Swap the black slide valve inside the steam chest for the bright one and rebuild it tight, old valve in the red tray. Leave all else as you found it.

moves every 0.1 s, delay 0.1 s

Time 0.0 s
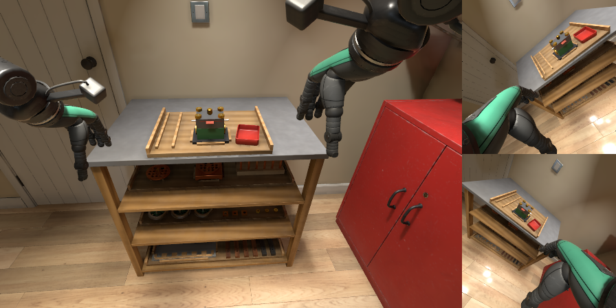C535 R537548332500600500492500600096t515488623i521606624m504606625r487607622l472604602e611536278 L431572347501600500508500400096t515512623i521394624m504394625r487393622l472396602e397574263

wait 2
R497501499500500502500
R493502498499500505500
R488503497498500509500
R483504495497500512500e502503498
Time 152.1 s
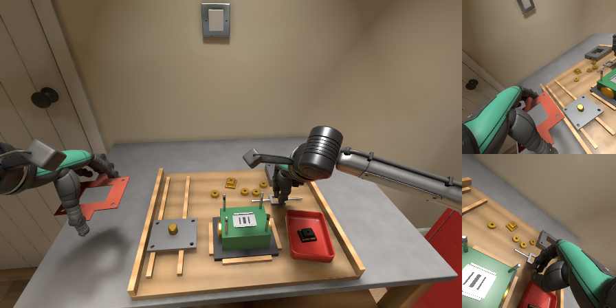C535 R529600351500600499504501600004t516536624i524555626m506555625r490542559l478541553e602559284 L443579324519598511497511401096t516516621i521400626m505386623r488387619l472400605e375550232

R462496537501507500500r499500499
R462498538501507500500
R463499538501507500500
R464500536501507500500
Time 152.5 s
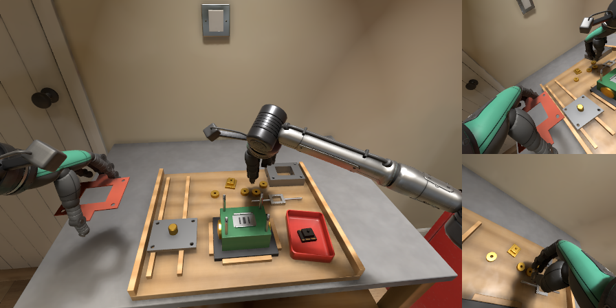C535 R515599365500600499513501599004t516536624i524555626m506555625r490542558l478541553e587560293 L443579324519598511497511401096t516516621i521400626m505386623r488387619l472400605e375550232

R471499529501506500500
R479499521501505500500e467493509
R490499512
R497500504
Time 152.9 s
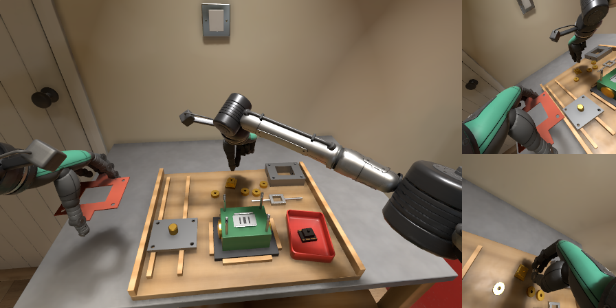C535 R504599376500600499521501598004t516536624i524555626m506555625r490542558l478541553e567557300 L443579324520597511497511401096t516516621i521400626m505386623r488387619l472400605e375550232

hold
hold
R500511502
R499522503
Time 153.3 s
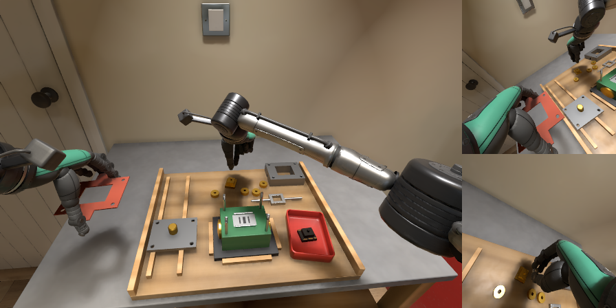C535 R504600377500600500521500598004t516536624i524555626m506555625r490542558l478541553e566558300 L443579324520597511497511401096t516516621i521400626m505386623r488387619l472400605e375550232

R499526502
R499520501
R500514500
R500509500
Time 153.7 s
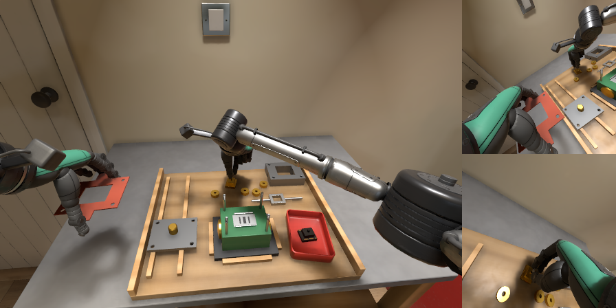C535 R504609377500600499521500598004t516536624i524555626m506555625r490542558l478541553e565561299 L443579324520597511497511401096t516516621i521400626m505386623r488387619l472400605e375550232

R500506500
R500505500
R500504500
R500504499
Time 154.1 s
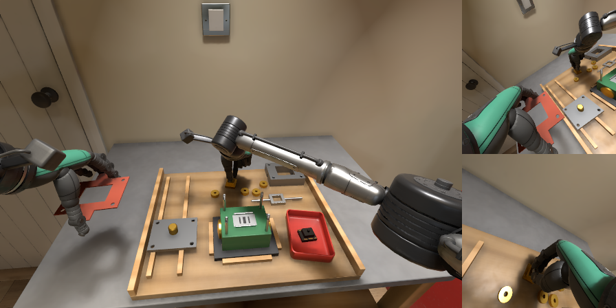C535 R504611378500600500521500598004t516536624i524555626m506555625r490542558l478541553e565562299 L443579324520597511497511401096t516516621i521400626m505386623r488387619l472400605e375550232

hold
hold
R501501500
hold
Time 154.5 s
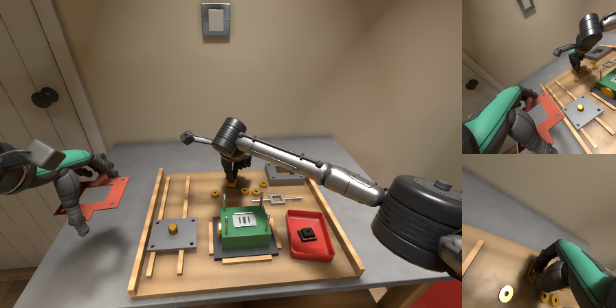C535 R504612377500600500521500598004t516536624i524555626m506555625r490542558l478541553e565563299 L443579324520597511497511401096t516516621i521400626m505386623r488387619l472400605e375550232

Rt500505499i500496499m500498499
Rt500502500i500499500m500499500
Rt500499500i500501500m500501500
Ri499502500m500502500
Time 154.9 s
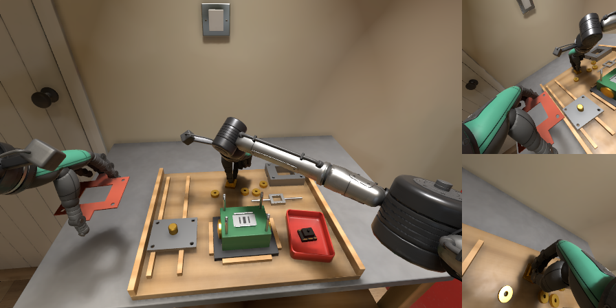C535 R504612378500600500521500598005t515534625i524555626m506555625r490542558l478541553e565563299 L443579324520597511497511401096t516516621i521400626m505386623r488387619l472400605e375550232

R500501500t500499500i500503500m500502500
Rt501498500i500504500m500503500
Rt501495499i500509500m500507500r500500501l500500501
Rt500489500i501517500m500512501r500499504
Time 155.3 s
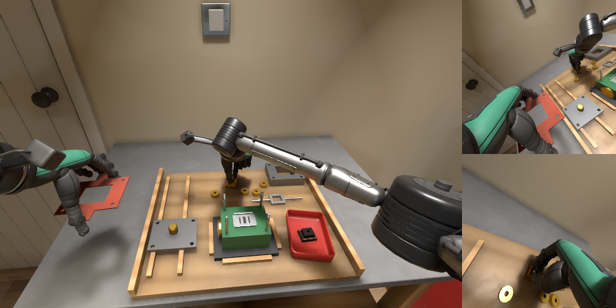C535 R504612377500600500521500598012t516532624i523558625m506559625r490542558l478541553e565563299 L443579324520597511497511401096t516516621i521400626m505386623r488387619l472400605e375550232

Rt499489500i500520500m500513501r500499504l501497503
Rt499493500i500509500r500500504l501498504
Ri500501500r500501503l500499502
Ri500497500r500500502l500500502
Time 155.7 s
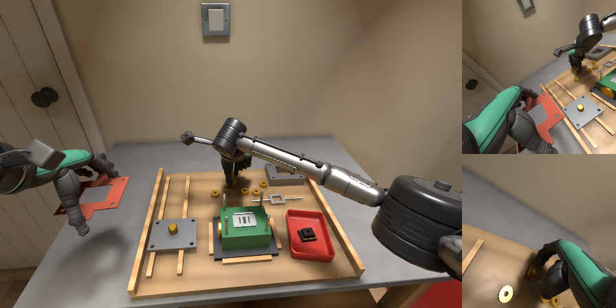C535 R504612377500600500521500598036t515522624i524574625m506572626r490541563l478539557e565563299 L443579324520597511497511401096t516516621i521400626m505386623r488387619l472400605e375550232

Rr500500502l500500502
hold
Rr500499501l501500502
Rr500499501
hold
R500500500
R500503500
R501506500
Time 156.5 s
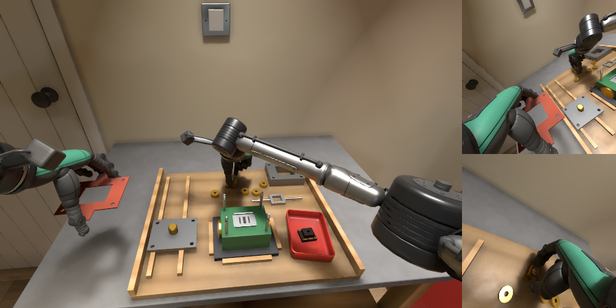C535 R504612378500600500521500598036t515521624i524572625m506572626r490540566l479539560e565563299 L443579324520597511497511401096t516516621i521400626m505386623r488387619l472400605e375550232

R501507499
R501505500
hold
hold
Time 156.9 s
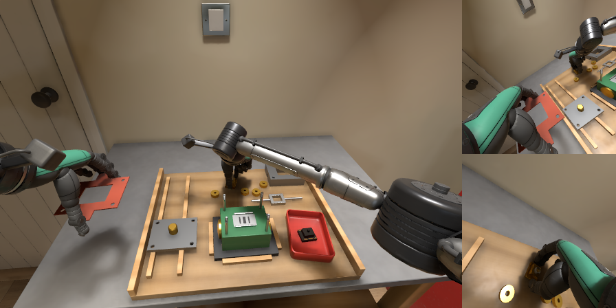C535 R504615378500600500521500598036t515521624i524572625m506572626r490540566l479539560e565564298 L443579324520597511497511401096t516516621i521400626m505386623r488387619l472400605e375550232

hold
Rt500505500i500495500m500494500
Rt500511500i500489500m500488500
Rt500511500i500488500m500487500
Rm500499499
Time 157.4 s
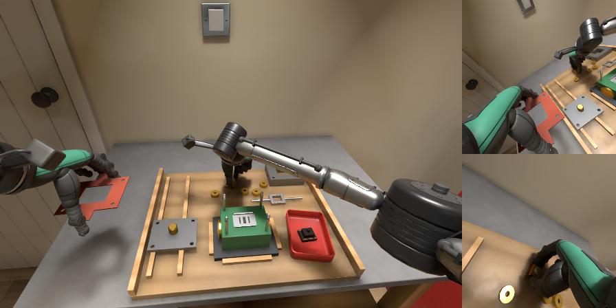C535 R504615378500600500521500598023t515527625i524565626m506565626r490540566l479539560e565564298 L443579324520597511497511401096t516516621i521400626m505386623r488387619l472400605e375550232

R500501499t500503499i500502500m500498498
Rt501508497i499500498m499496497r500500498l500500498
Rt501510496i499498498m499493497r500500497l501500497
Rt501510497
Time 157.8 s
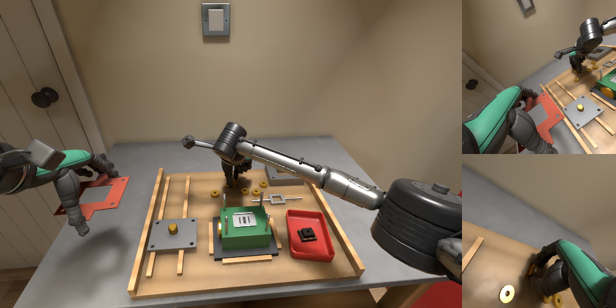C535 R504615377500600500521500598022t515528624i523564625m506566626r490540565l479539558e565564298 L443579324520597511497511401096t516516621i521400626m505386623r488387619l472400605e375550232

Rt501511497i500495499m500492497r500500497l501501497
Rt501510498r500500497
Rl500500498
Rr500500497l500500498
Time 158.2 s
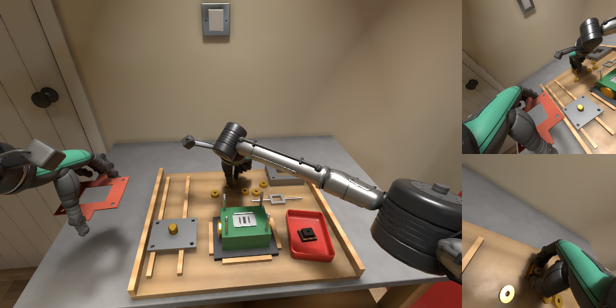C535 R504615378500600500521500598021t515528624i524563625m506566625r490540561l479540555e565564298 L443579324520597511497511401096t516516621i521400626m505386623r488387619l472400605e375550232

hold
R500495499500499500500r500501497l500501498
R500486497500497500500e507492501
R501479493500492500500
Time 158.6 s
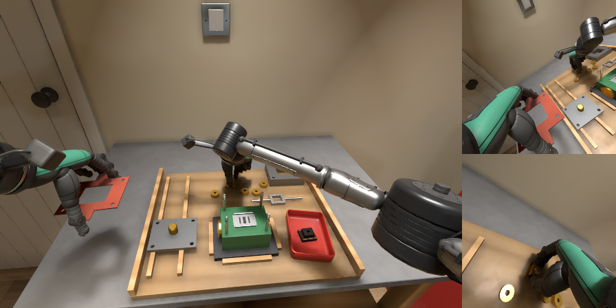C535 R504614377500600500520500598020t515528624i524563625m506565625r490541558l479540553e565564298 L443579324520597511497511401096t516516621i521400626m505386623r488387619l472400605e375550232

R503480488500486500500t501511498m500495499r500501499l500501499
R503485485500482501500
R503487484500481501500
R503488483500480500500i499495499r500501499l500501499
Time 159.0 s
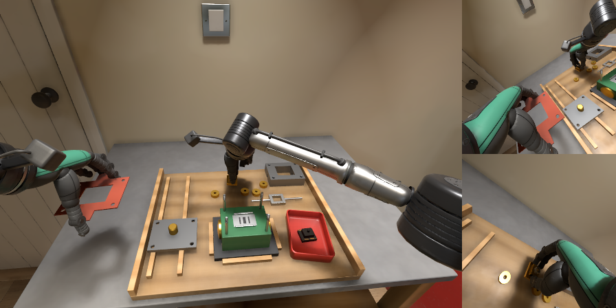C535 R505606371500600500496500600019t515529624i524563625m507564625r490542557l478541552e576561297 L443579324520597511497511401096t516516621i521400626m505386623r488387619l472400605e375550232

R503487483500480500500
R503487484499480500500
R502487484499481500500
R502487483500481500500e519493494
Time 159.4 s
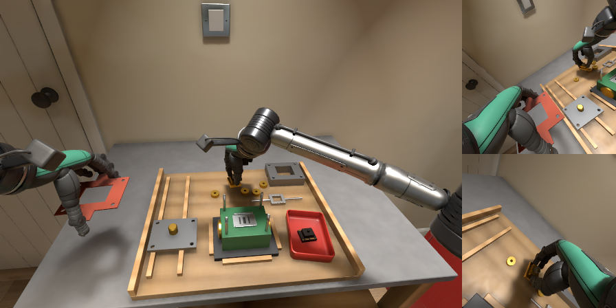C535 R506601365500600500468500595019t515529624i524563625m507564625r490542556l478542551e585560294 L443579324520597511497511401096t516516621i521400626m505386623r488387619l472400605e375550232

R503487483500480500500e518493493
R503487484500480500500e517494493
R502487484500480501500
R503488483499481500500
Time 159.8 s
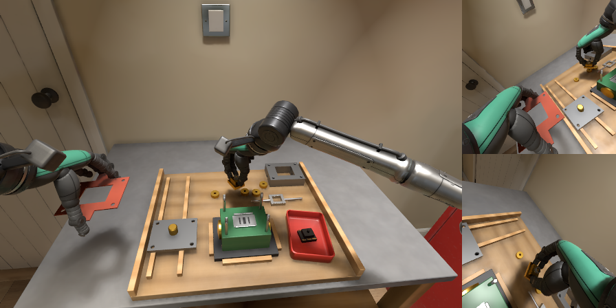C535 R507596358500600501443500582019t515529624i524563625m507564625r490542556l478542551e592558291 L443579324520597511497511401096t516516621i521400626m505386623r488387619l472400605e375550232

R503487483499481500500
R503487483500480500500
R503488483500480500500
R502487483499480500500
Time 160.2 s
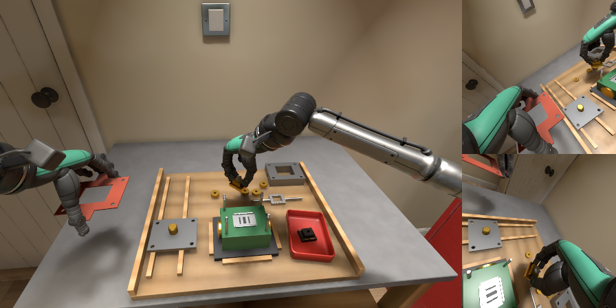C535 R508591351500600501422500563019t515529624i524563625m507564625r490542556l478542551e596556289 L443579324520597511497511401096t516516621i521400626m505386623r488387619l472400605e375550232

R503487484499481500500
R503489484500481500500
R503492484500480500500
R503496483499480500500
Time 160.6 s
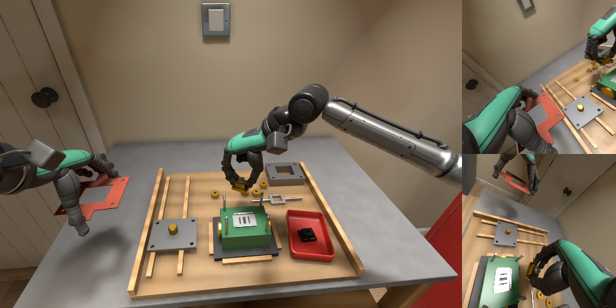C535 R509587344500600501408500538019t515529624i524563625m507564625r490542556l478542551e598556288 L443579324520597511497511401096t516516621i521400626m505386623r488387619l472400605e375550232

R503500483499480500500
R502504483500481500500e502501498
R502508484500481500500e502502498
R503512484500481500500
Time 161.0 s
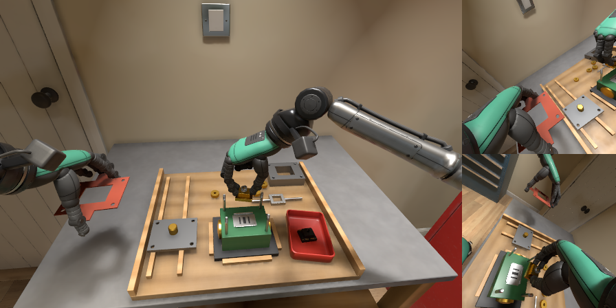C535 R510588337500600501401500511019t515529624i524563625m507564625r490542556l478542551e599557287 L443579324520597511497511401096t516516621i521400626m505386623r488387619l472400605e375550232

R503517485499482500500
R501514489499487500500
R500508495
hold
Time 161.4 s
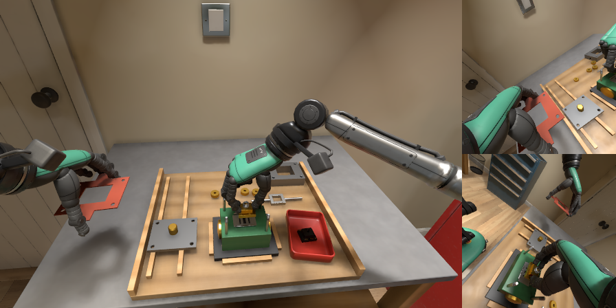C535 R511594332500600500400500493019t515529624i524563625m507564625r490542556l478542551e598560286 L443579324520597511497511401096t516516621i521400626m505386623r488387619l472400605e375550232

R500500500500500500500
R500499499
R500501499502500500500
R500505500506501501500
R499509500508501501500
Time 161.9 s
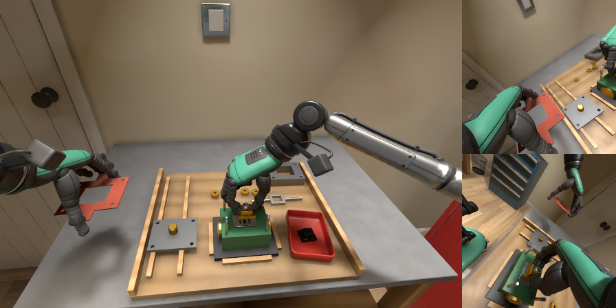C535 R511594333500600502400500493019t515529624i524563625m507564625r490542556l478542551e599560286 L443579324520597511497511401096t516516621i521400626m505386623r488387619l472400605e375550232

R500509499509500501500
R500507498
R500506499503500500500
R500504499
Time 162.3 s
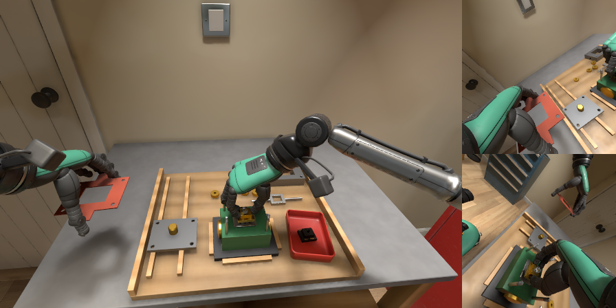C535 R510598333499599512400500493019t515529624i524563625m507564625r490542556l478542551e602561284 L443579324520597511497511401096t516516621i521400626m505386623r488387619l472400605e375550232

R500502499
R500500498
R501500497499500500500
R501501498496500500500
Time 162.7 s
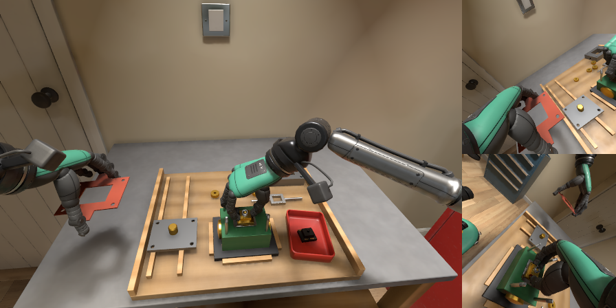C535 R510599332499599512400500493019t515529625i524563625m507563625r490542556l478542551e602562283 L443579324520597511497511401096t516516621i521400626m505386623r488387619l472400605e375550232

R500501501493500499500
R499502502492500499500
R499502502493500499500t502511497i499495498m500496499r499501500
R500502501495500500500
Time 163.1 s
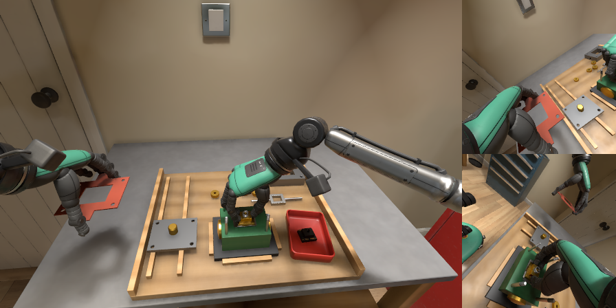C535 R511600332500600503400500493019t514528625i524563625m507563625r490542556l478542551e599562285 L443579324520597511497511401096t516516621i521400626m505386623r488387619l472400605e375550232

R500501501
hold
hold
R500502500t501506499i500498500m500498500
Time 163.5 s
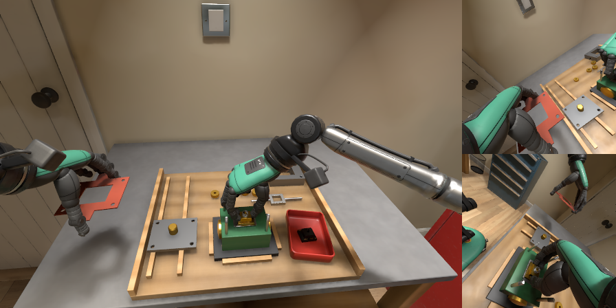C535 R511600333499600500400499493019t515528624i524563625m507563625r489543556l478542551e599562286 L443579324520597511497511401096t516516621i521400626m505386623r488387619l472400605e375550232

Rt499500500i500499500m500499500
Rt500499500i500501500m500501500
Rt500499500i500502500m500502500
R500501500t500498500i500503500m500503501
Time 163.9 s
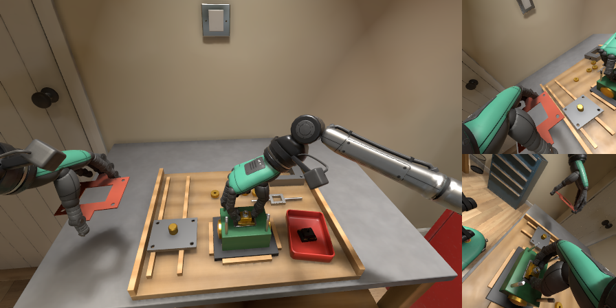C535 R511600333499600500400499493022t515526625i524564625m507563625r489543556l478542551e599562286 L443579324520597511497511401096t516516621i521400626m505386623r488387619l472400605e375550232

Rt500498500i500503500m500504501
Rt500494500i500506500m500510501r500498503l501498503
Rt500496499m500511500r500499503l500499503
Ri500504500m500511500r500498507l500499503
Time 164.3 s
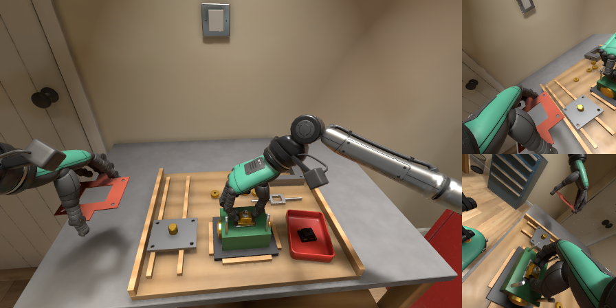C535 R510600333500600500400500493034t515522625i524570625m507572625r490542559l478541553e599562286 L443579324520597511497511401096t516516621i521400626m505386623r488387619l472400605e375550232

Rm500502500l501497504
R500494500m500498500r500500504l501498504
R500483500i500501500r500500502
R501474501500501500500t500494500i500507500m500504500r500500502l501500502
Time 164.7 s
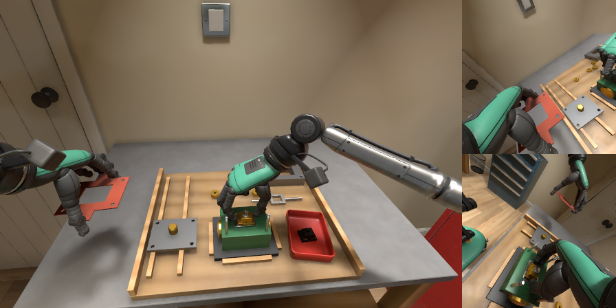C535 R510597333500600500400500493036t515521624i524572625m507573625r490541564l479539557e598561286 L443579324520597511497511401096t516516621i521400626m505386623r488387619l472400605e375550232

R503472503500504500500e503486502
R506475506500510500500l500500502
R509479510500515500500
R510486512500518500500
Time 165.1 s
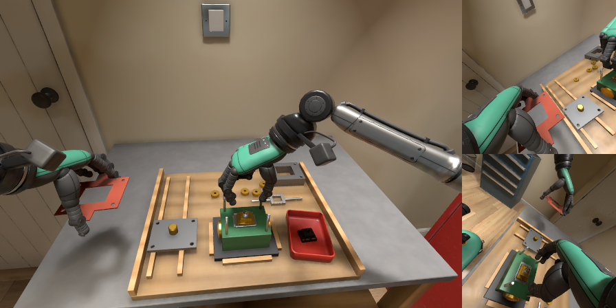C535 R513587335500600500400500506047t514516624i524578625m507578625r490541566l479539559e601557286 L443579324520597511497511401096t516516621i521400626m505386623r488387619l472400605e375550232

R510491512500519500500
R510496511500520500500
R511499512500520500500
R510500512500519500500
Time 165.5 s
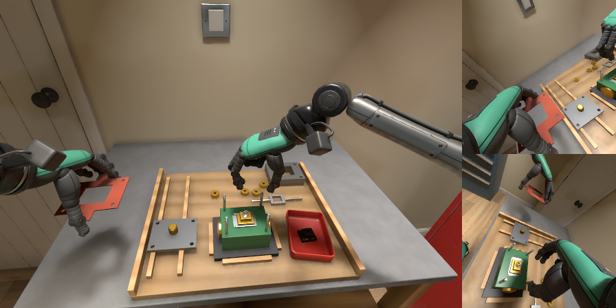C535 R517585340500600500406500534047t514515624i524578625m507578625r490541566l478539560e604555283 L443579324520597511497511401096t516516621i521400626m505386623r488387619l472400605e375550232

R510501511500519500500
R510502511500519500500
R510504511500519500500
R510507511500519500500
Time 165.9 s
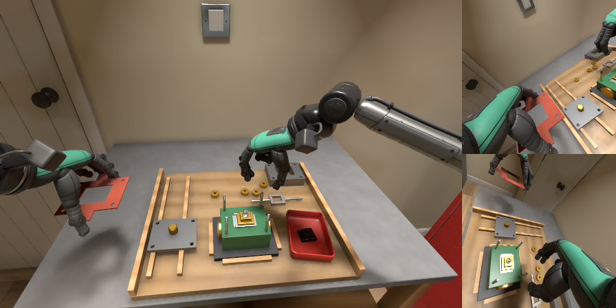C535 R521586345500600500418500558047t514515624i524578625m507578625r490541566l478539560e606554282 L443579324520597511497511401096t516516621i521400626m505386623r488387619l472400605e375550232

R511511512500519500500
R511514513500520500500e503499497
R511516513500520500500
R511517513501519499500 Lt495490502m501511502r502509503
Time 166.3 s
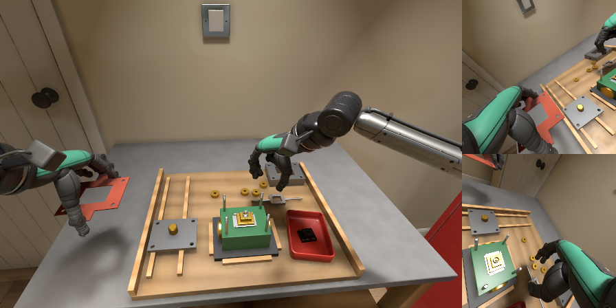C535 R526591350499600500438500578047t514515624i524578625m507578625r490541566l478539560e607555280 L443579324520597511497511401096t516516621i521400626m505386623r488387619l472400605e375550232

R511520512500519499500
R510519512500519500500
R510519512500519500500
R510519512500520500500
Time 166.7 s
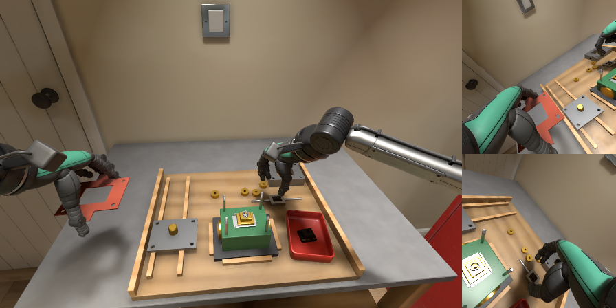C535 R530600356500600500461500592047t514515624i524578625m507578625r490541566l478539560e606557281 L443579324520597511497511401096t515516621i521400626m505386623r489387619l472400605e375550232

R510519512500520500500
R510519511501519500500
R510517511501518499500 Lt497491502i500503501r500510503
R508513508500513499500
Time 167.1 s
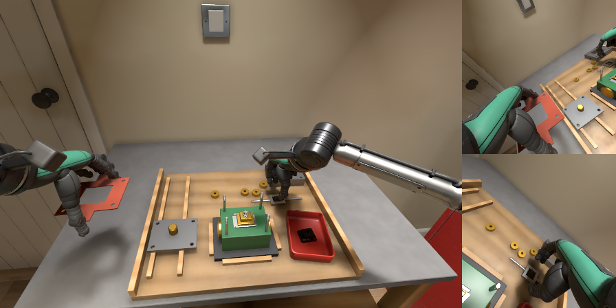C535 R534607361500600500488500599047t514515624i524578625m507578625r490541566l478539560e604561282 L443579324520597511497511401096t515516621i521400626m505386623r489387619l472400605e375550232

R503506504500506500500
R501501501500502500500
hold
hold
R500506500500498500500
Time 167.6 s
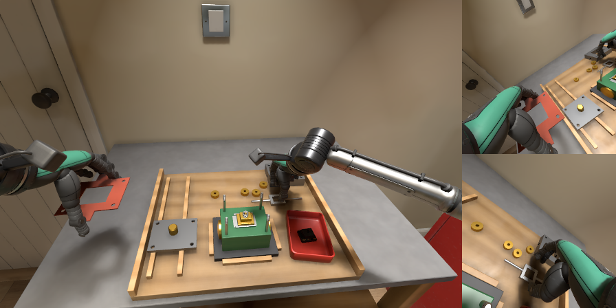C535 R535609362500600500494500600047t514515624i524578625m507578625r490541566l478539560e603562282 L443579324520597511497511401096t516516621i521399626m505386623r488387619l472400605e375550232

R500513500500496500500
R501516499
R501515499500498500500e502501499
R500512499
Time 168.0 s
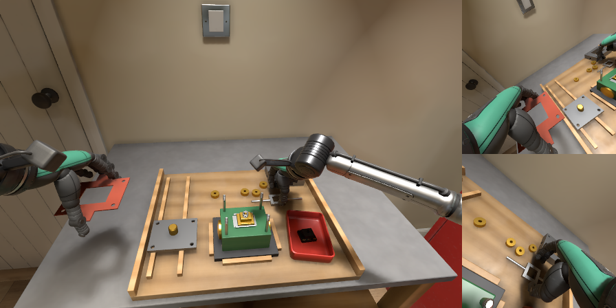C535 R535614361500600500491500600047t514515624i524578625m507578625r490541566l478539560e603563282 L443579324520597511497511401096t516516621i521399626m505386623r488387619l472400605e375550232

R500508500
hold
hold
Rt501503500i500497500m500498500
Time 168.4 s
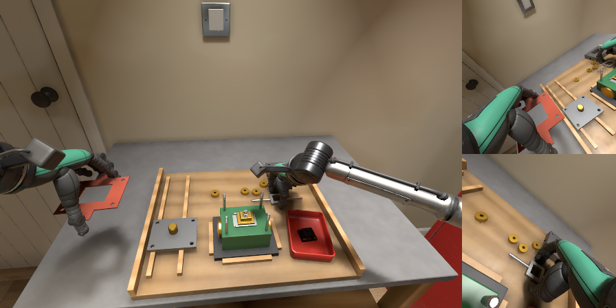C535 R535616361500600500490500599047t514515624i524578625m507578625r490541566l478539560e603563282 L443579324520597511497511401096t516516621i521399626m505386623r488387619l472400605e375550232

Rt501508500i500492500m500492500
Rt500512500i500489500m500489500
Rt500511500i500489500m500489500
Rt500503500i500493500m500497500
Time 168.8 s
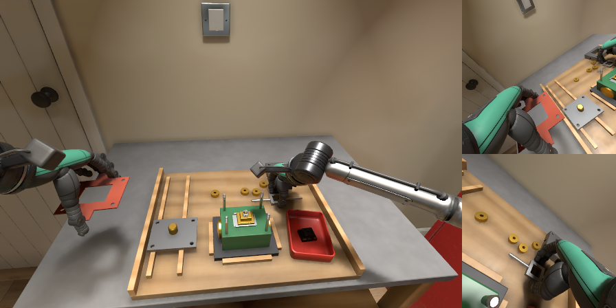C535 R535616361500600500490500599031t515523624i524570625m507570625r490541566l478539560e603563282 L443579324520597511497511401096t516516621i521399626m505386623r488387619l472400605e375550232

Ri499500499m500500499l501500499
Rt501509498i499499499m499498498r500500497l501501498
Rt502513497i499497499m499496498l501500497
Rr500500497l501500497
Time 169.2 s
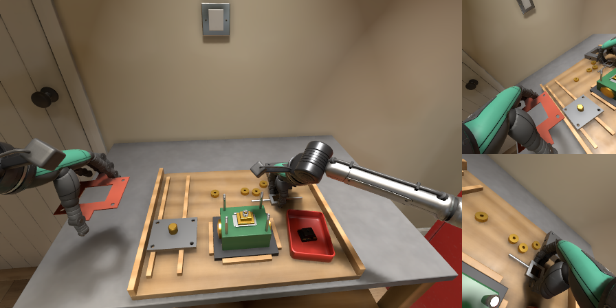C535 R535616361500600500490500599030t515524624i524570625m506569625r490541564l479539558e603563282 L443579324520597511497511401096t516516621i521399626m505386623r488387619l472400605e375550232

Rt501513497i499492498m500493498r500500497l501500497
hold
Rr500500497l500500498
Rl500500498
R500498500r500501497l500500498
R499488498
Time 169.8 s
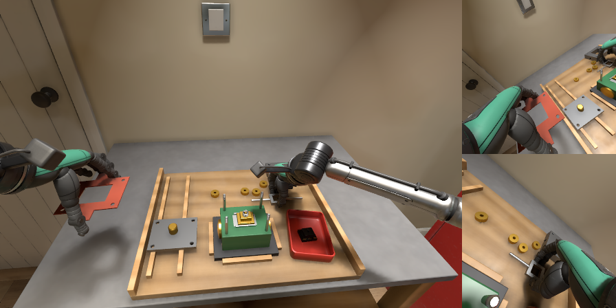C535 R535616361500600500490500599029t515525624i523569625m506569625r490540560l479539554e603563282 L443579324520597511497511401096t516516621i521399626m505386623r488387619l472400605e375550232

R496475495r500501498l500501499
R490462489
R485454483
R482450479r500501499l500501499
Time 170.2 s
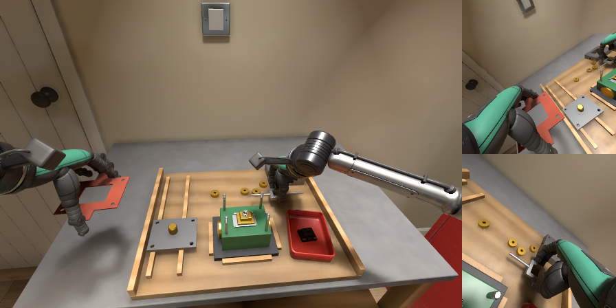C535 R533605358500600500490500600029t515524624i523569625m506569625r490541557l478540552e604559282 L443579324520597511497511401096t516516621i521399626m505386623r488387619l472400605e375550232

R481451477e495484508 Lt498490502i500505501m500511502
R476460473e493486509
R472471467500501500500e488491511
R467489462e486499511
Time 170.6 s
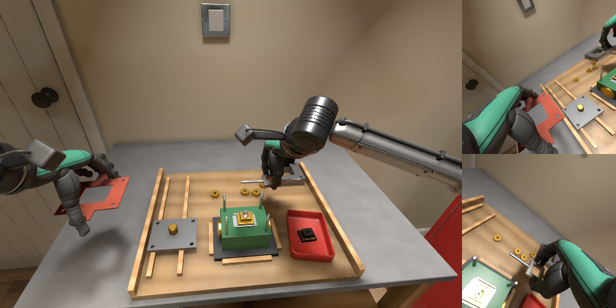C535 R524588348500600500490500600029t515524624i523569625m506569625r490542557l478541551e601555286 L443579324520597511497511401096t517515621i521400626m504386623r488387619l472400605e375550232

R467503462e484504511
R473515469499500500500
R482521479 Lt495491501
R491515490
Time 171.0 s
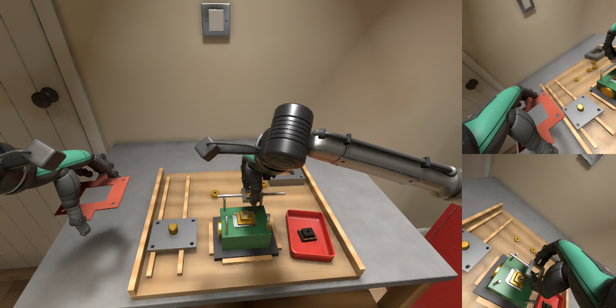C535 R512590334500600500491500600029t515524624i523569625m506569625r490542557l478541551e596557289 L443579324520597511497511401096t517515621i521400626m504386623r488387619l472400605e375550232

hold
hold
hold
R503505497504499504500
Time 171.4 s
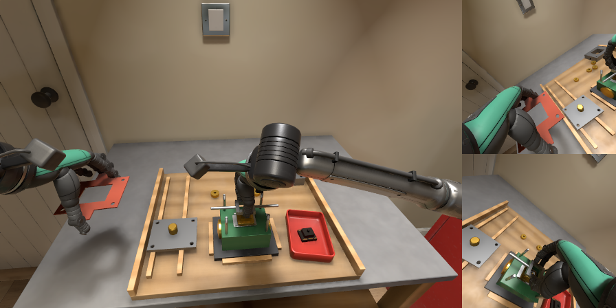C535 R510593332500600500491500600029t515524624i523569625m506569625r490542557l478541551e595558289 L443579324520597511497511401096t517514621i521400626m504386623r488387619l472400605e375550232

R506511495509499508500t500513497i500493499m500494499r500501499l500501500
R507511495510499510500
R504507496507499509500
R500504499504499505500
